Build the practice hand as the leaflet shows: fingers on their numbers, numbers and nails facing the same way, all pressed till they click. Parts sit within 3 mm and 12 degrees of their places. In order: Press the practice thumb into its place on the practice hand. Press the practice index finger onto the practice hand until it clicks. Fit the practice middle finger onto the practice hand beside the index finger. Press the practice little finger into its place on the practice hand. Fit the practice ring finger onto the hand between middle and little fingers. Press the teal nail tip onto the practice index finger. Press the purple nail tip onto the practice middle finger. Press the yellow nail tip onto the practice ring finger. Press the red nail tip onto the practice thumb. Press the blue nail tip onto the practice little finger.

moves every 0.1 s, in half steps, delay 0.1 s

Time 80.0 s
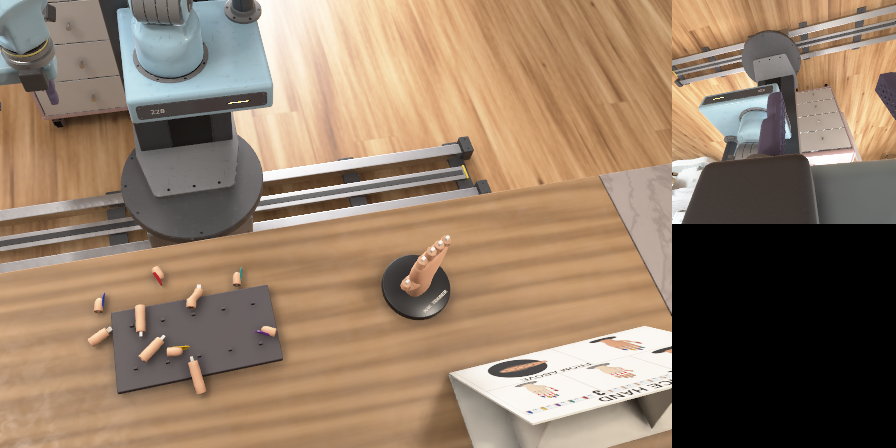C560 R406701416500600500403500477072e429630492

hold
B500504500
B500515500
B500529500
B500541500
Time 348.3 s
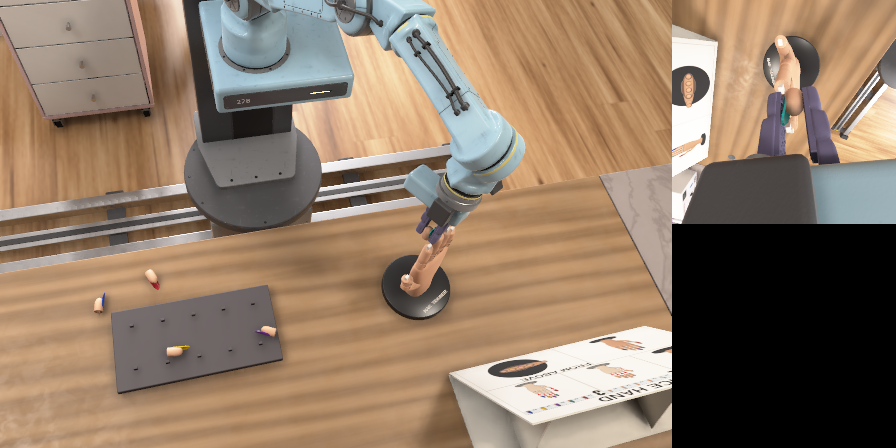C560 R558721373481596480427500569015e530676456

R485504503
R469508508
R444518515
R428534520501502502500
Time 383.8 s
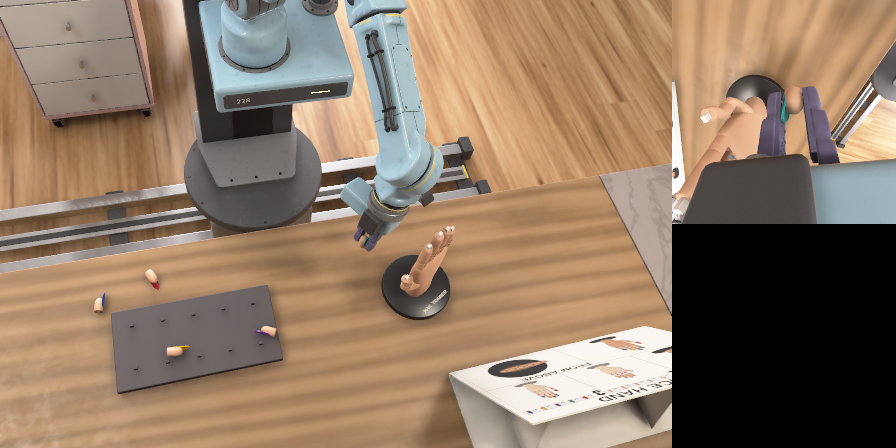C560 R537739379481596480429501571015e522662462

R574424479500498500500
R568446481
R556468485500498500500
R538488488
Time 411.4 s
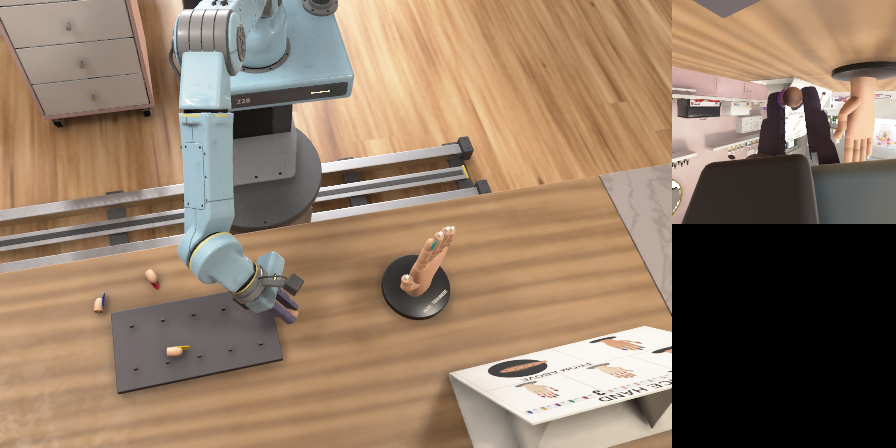C560 R506761354564572473514523596015e467683435

R571414527474478553500
R573412526477476554500
R573414526478476555500
R576414527479474557500
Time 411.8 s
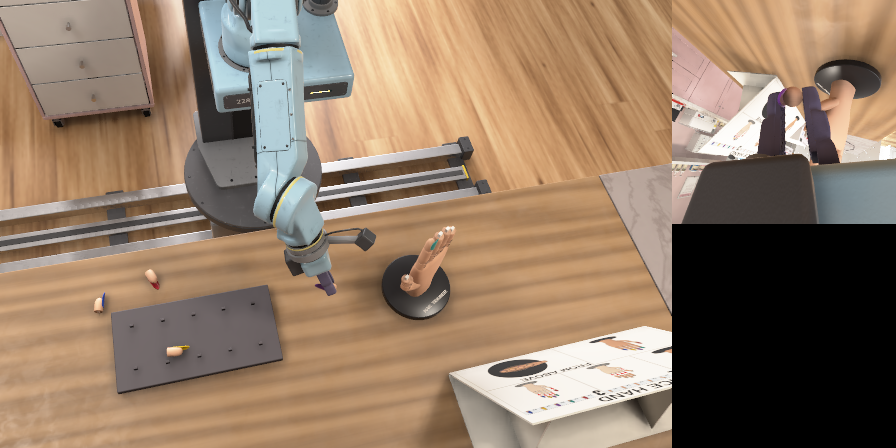C560 R522742360537587466484541590015e490664448

R574418528482474554500
R576418527485474555500
R581424528489476557500
R585430530492476557500
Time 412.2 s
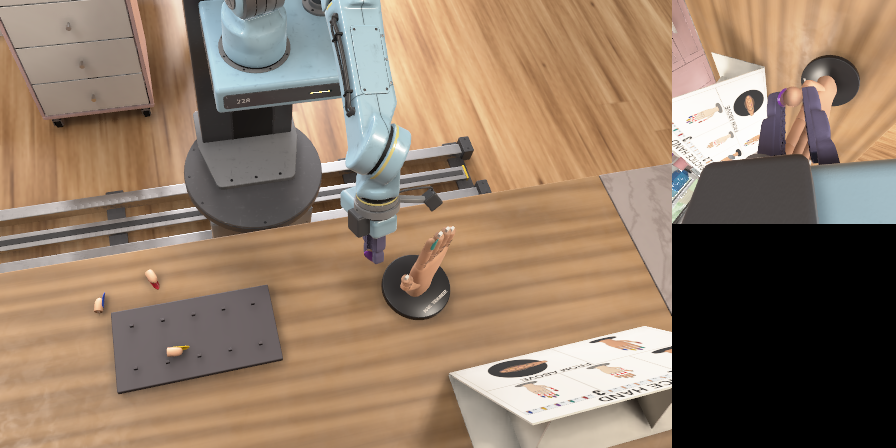C560 R539724366508591460450539578015e512657462

R589446532493474559500
R587466531496476557500
R579492527499480550500
R564514521500484542500
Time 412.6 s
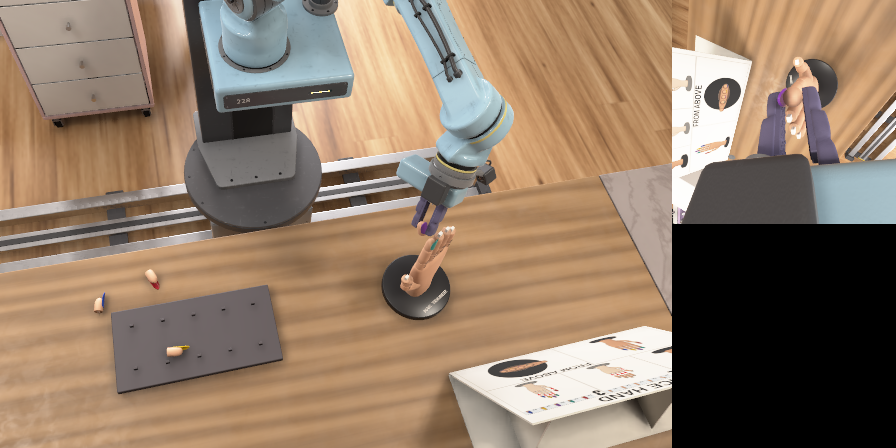C560 R557713373478587455425515565015e531663469

R539524514500490527500
R519522506501494514500
R507512503
R503504500501500502500
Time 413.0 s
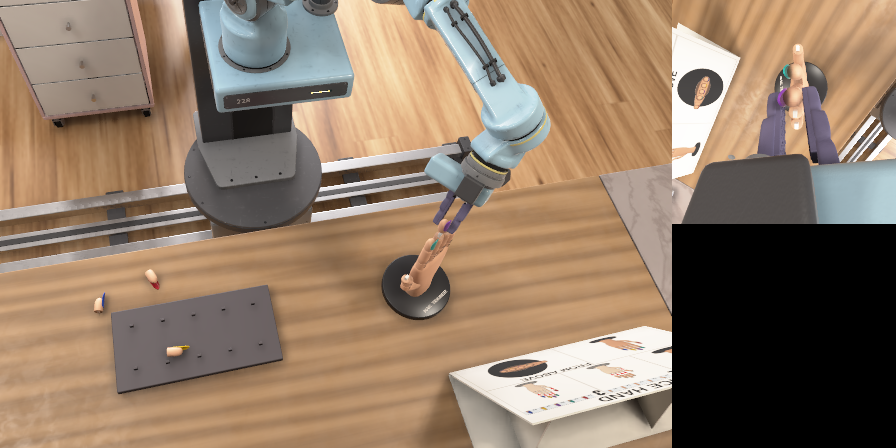C560 R565717375467582453419501559015e541671470

hold
hold
R500508500500498500500
R500516500501496502500
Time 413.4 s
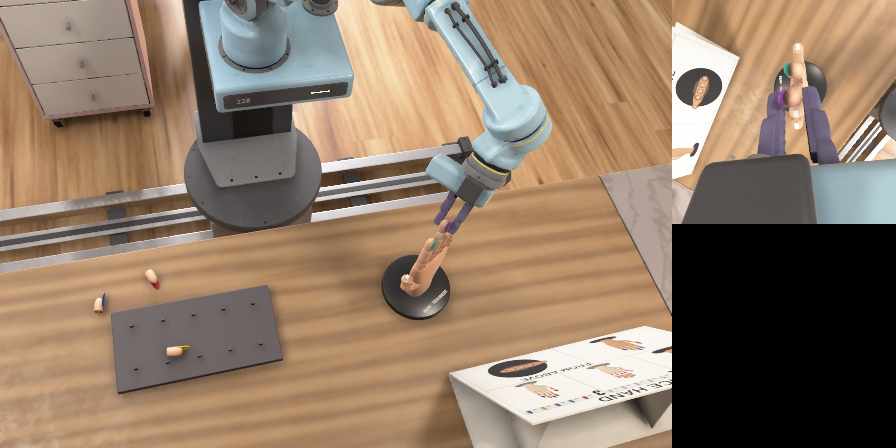C560 R565718375466582454419500559015e541672470

R501518502501496502500
R501518502
R501514502
R501510502
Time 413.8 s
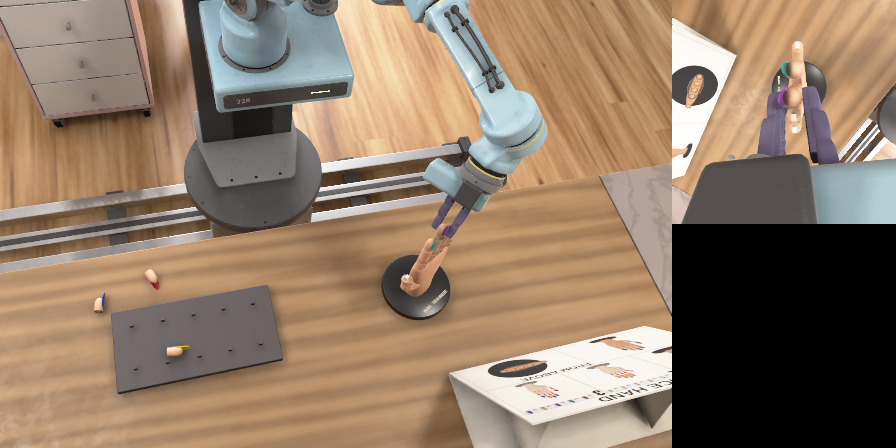C560 R565721376467582453418499557015e542672470

R501508502
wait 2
R503510500
R503514500
R501516502
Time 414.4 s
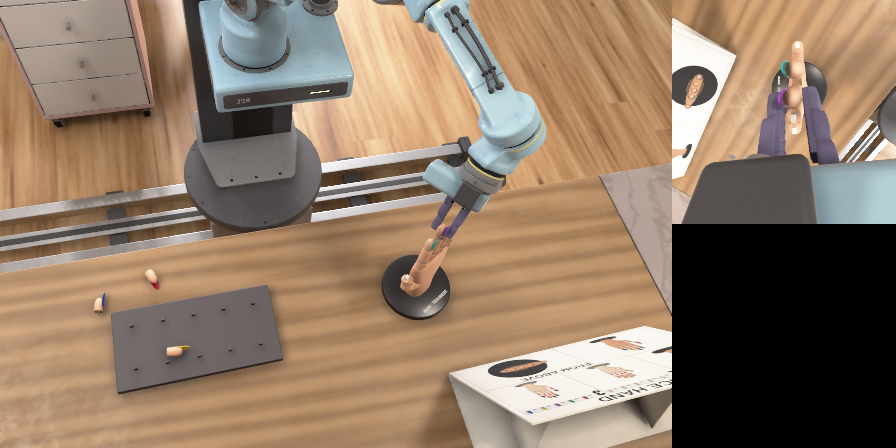C560 R565721376466582453418499557015e542672471

R501518502
R503518500
R501514502
hold
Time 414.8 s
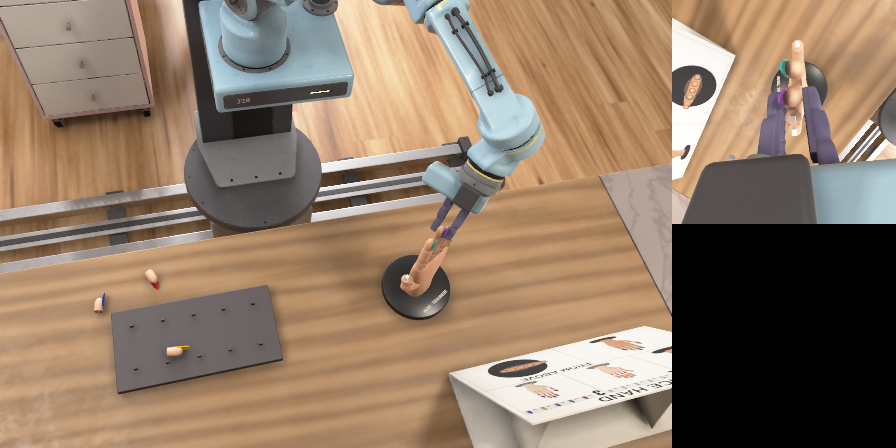C560 R565723376466581453418499557015e542672471

hold
R502504499502500499500
R503508500
hold
hold
R500500500500500500500
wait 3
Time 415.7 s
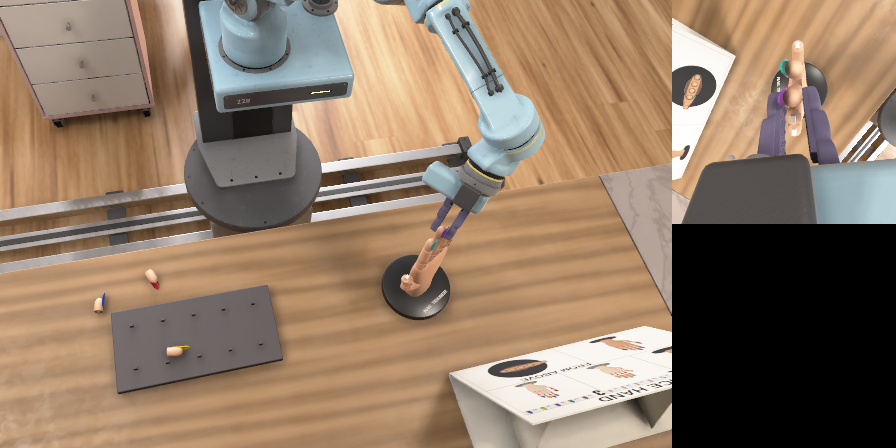C560 R565723376466581452418499557015e542672471

R502502499500500500510
R502502499500500500509
R500500500
hold
R500500500
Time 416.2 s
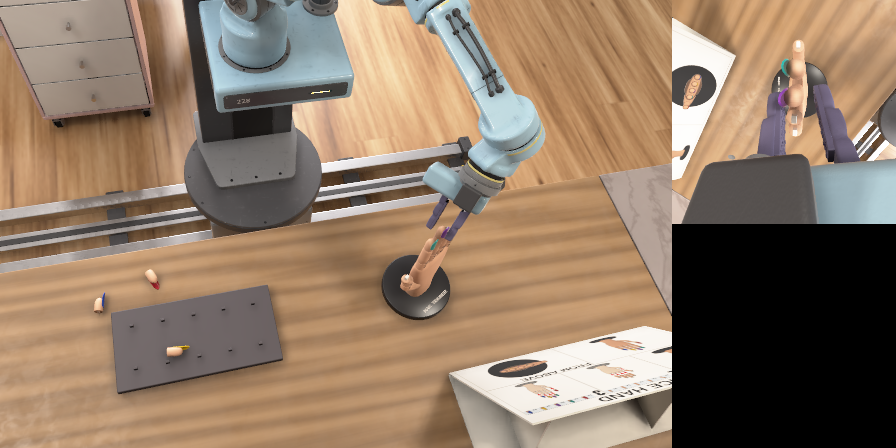C560 R565723375466581452418499557024e542672471

R503502498502500499500
R506502498
R508496501502500499500
R507486507
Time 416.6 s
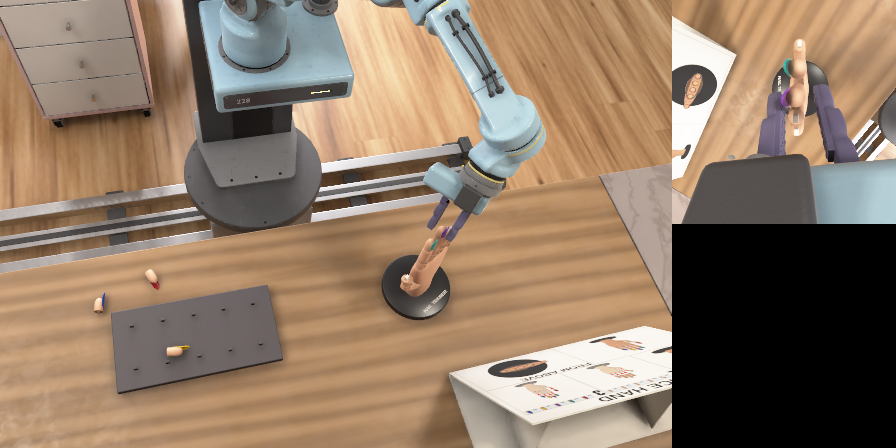C560 R566723375467582453418499557024e542673470

R504470509504496505500
R501454509508490511500
R482454498515480521500
R454466484523470528500
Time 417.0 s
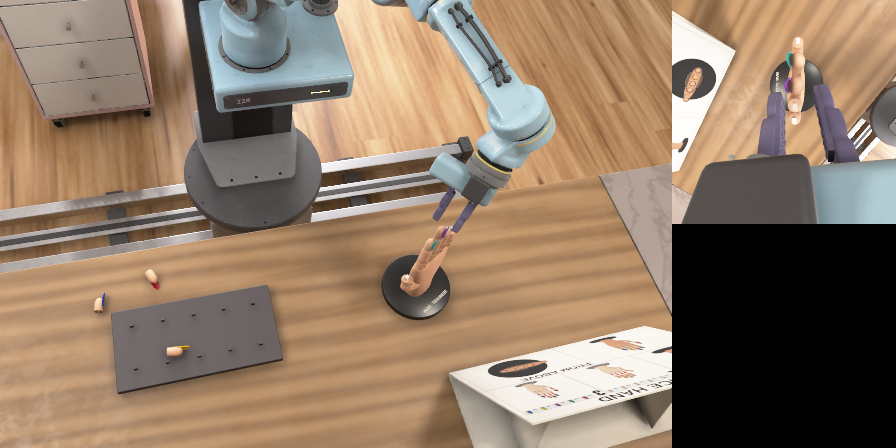C560 R567717377465582454416494554024e542672470

R425492470530462535500
R404518463534458540500
R393538461536458540500
R393548464537458538500
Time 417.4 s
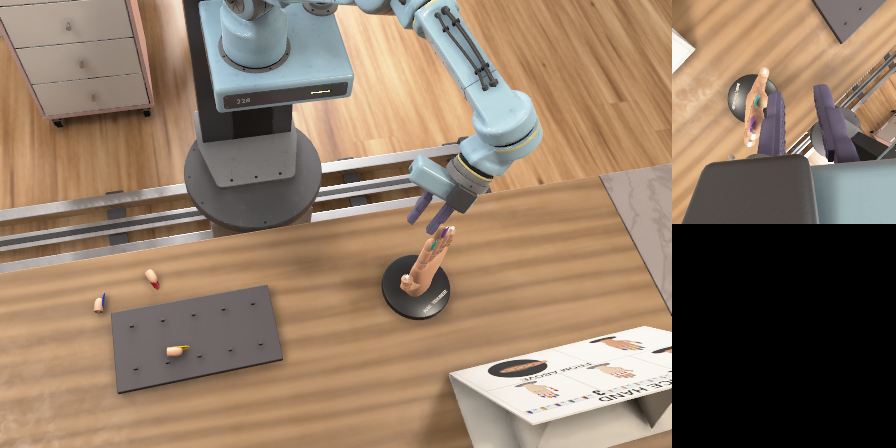C560 R552714371456581461410463525024e536672464

R394554465538458536500
R393558464541458537500
R398558465542460534500
R398558468543460533500
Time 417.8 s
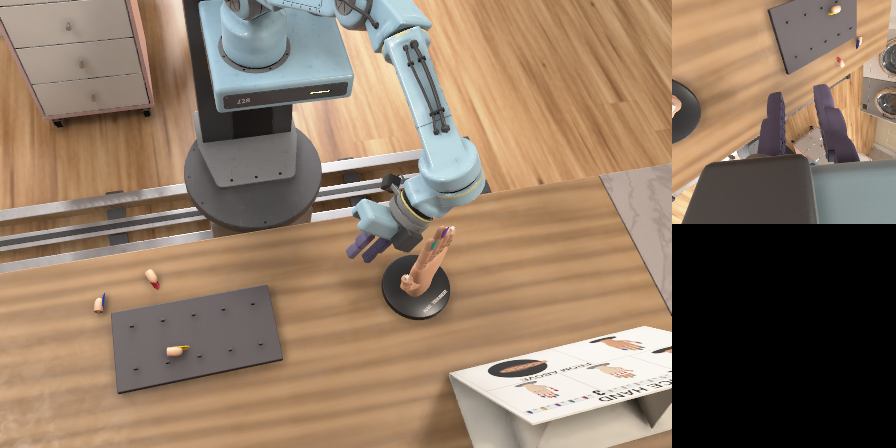C560 R528726364445577469423438483024e529675456

R395562467546460533500
R395564467548460532500
R398564468548462529500
R399564469548462529500
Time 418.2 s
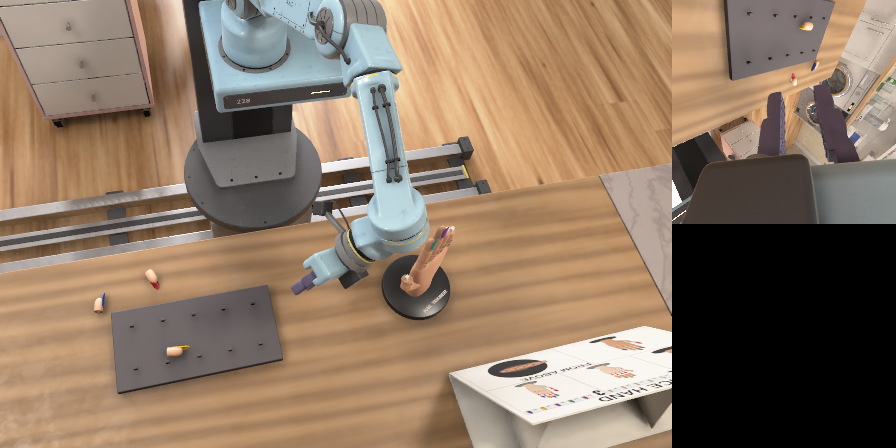C560 R505739356434572477451436441024e521683446

R399566469550462528500
R402562470551464527500
R397566470553466526500
R400568471555468525500
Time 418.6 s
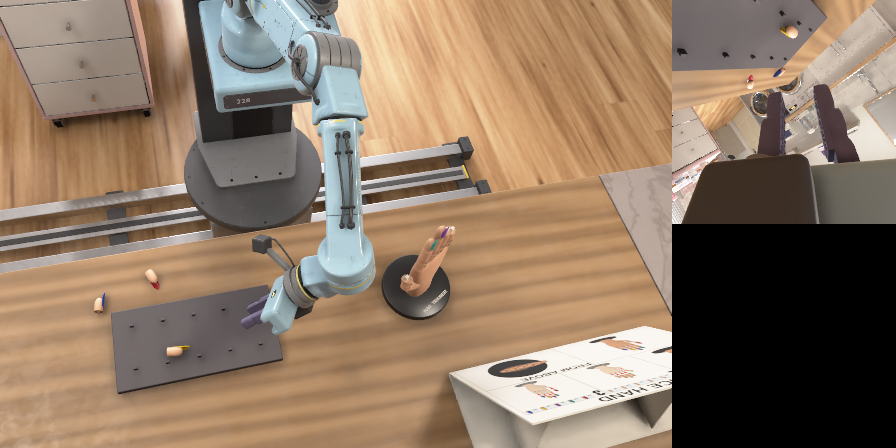C560 R483753350425564484484458411024e512695436

R411562475547472521500
R426552479539478516500
R448538486527484510500
R470526492515492507500
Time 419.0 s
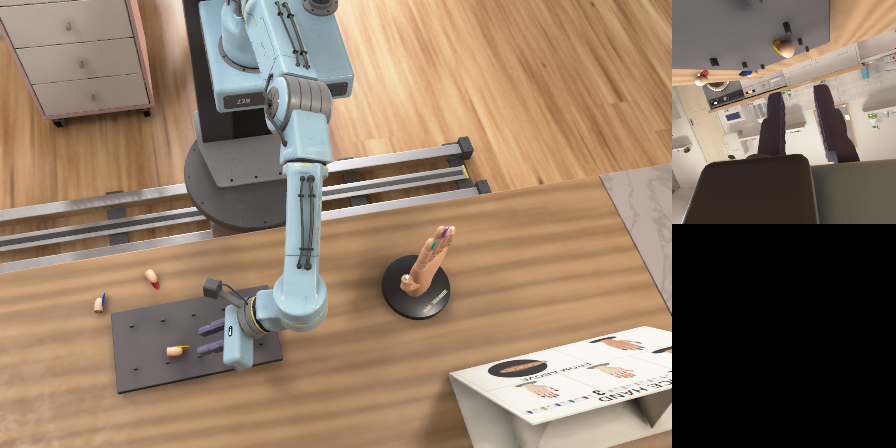C560 R464767345419557490507493401024e502712428

R489510498505496504500
R496504498
hold
hold
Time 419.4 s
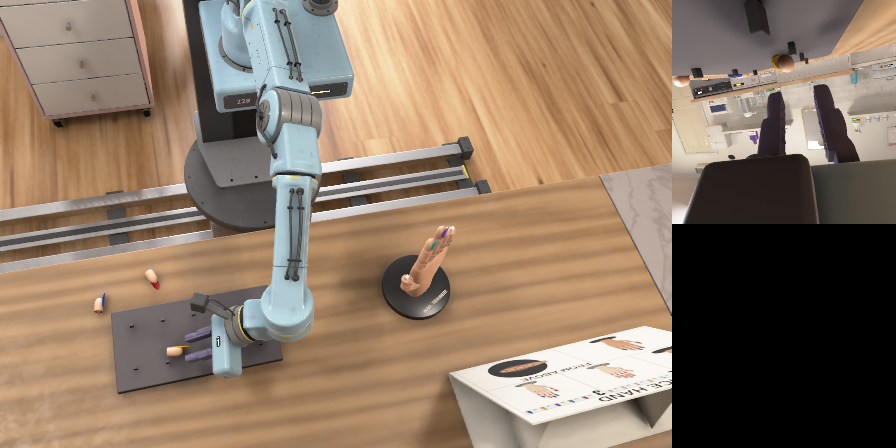C560 R460770343417555490512500401024e499717426

R492502503
R485506506500500497500
R477514506
R474522504
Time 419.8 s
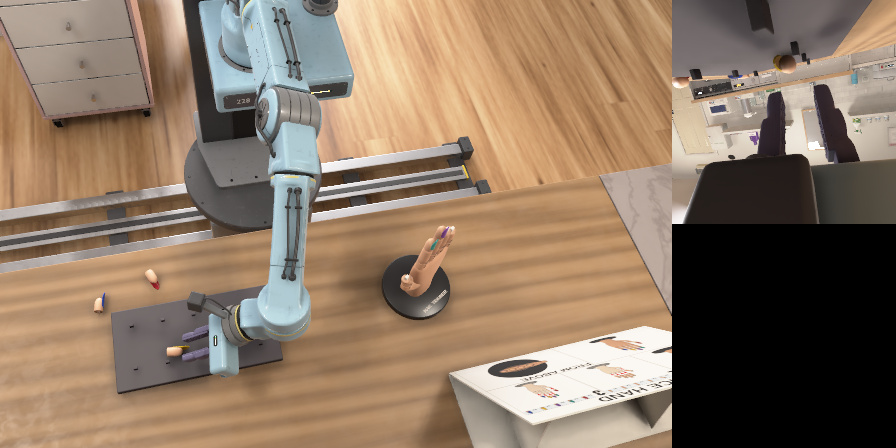C560 R458771344418556490512500401024e499715426

R474526501
R482524498
R488518497
R493512497
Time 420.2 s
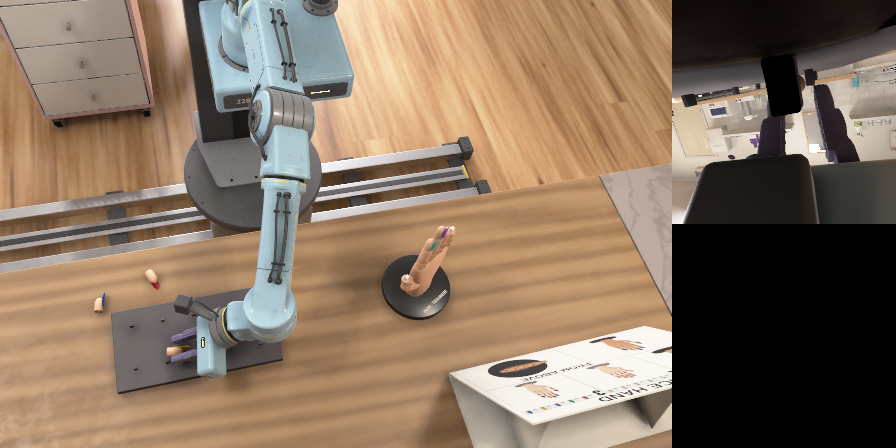C560 R453776345418556490512500401024e496717426

hold
hold
hold
R500500500500500500476
hold
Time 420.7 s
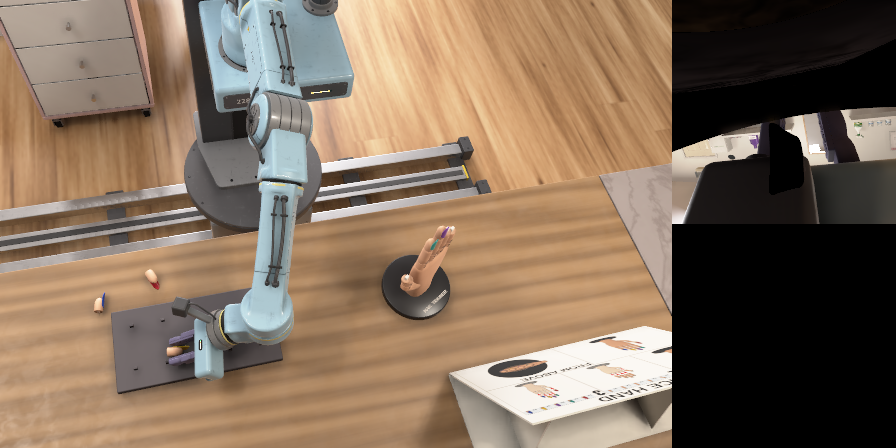C560 R452777344418556490512500401024e496719425

hold
hold
hold
hold
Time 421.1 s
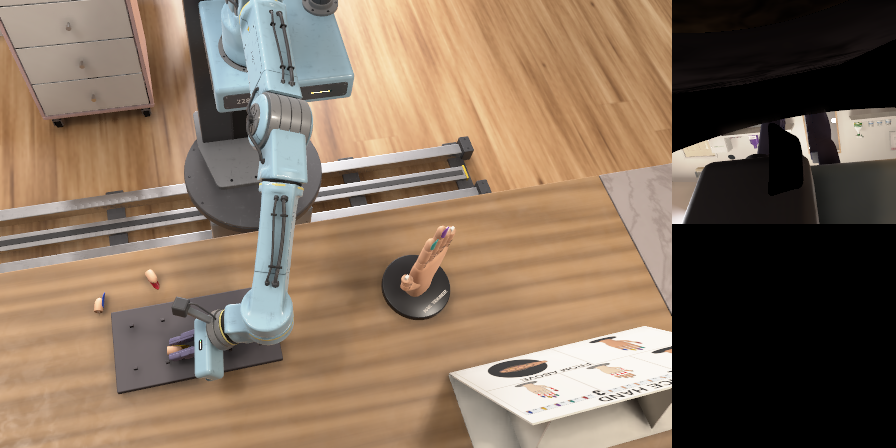C560 R452777344418556490512500401015e496719425

R500496500
R502492499
R512482503493504497500
R528470512484508494500
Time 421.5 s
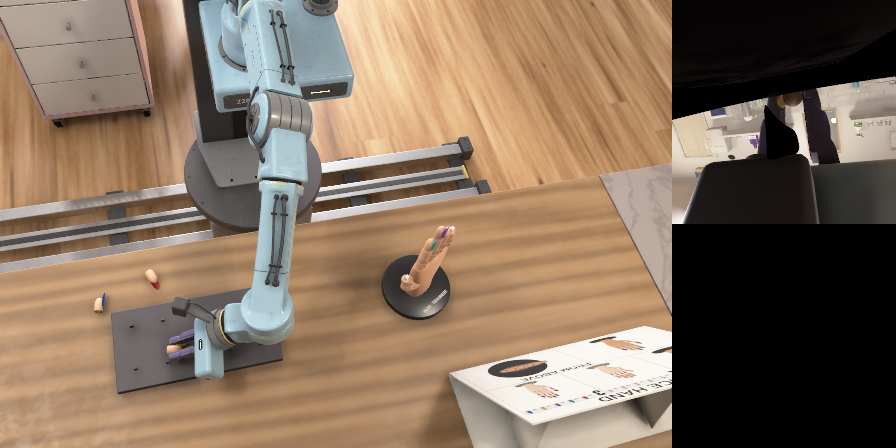C560 R452776344418556490511499401015e496718425

R550456521472514488500
R573448529460522482500
R589444535455528478500
R594442538451532476500
